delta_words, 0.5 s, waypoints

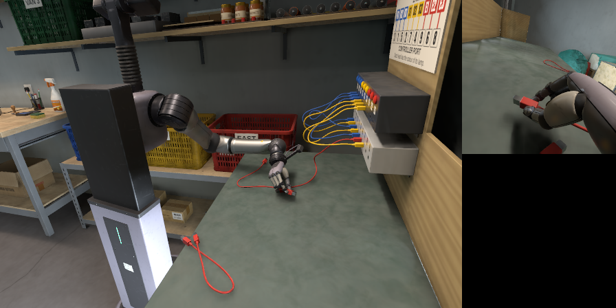R 160 486 797, 33 73 -59, -63 -30 -72, 0, tips 16 31 103, 15 51 105, 5 37 58, -9 34 52. Base. Camera 521, -3 39 92, 100 7 0

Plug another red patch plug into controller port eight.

R up 19 tipaway 0 close 1t499509497i501488496m500500497r500501497 B500500500
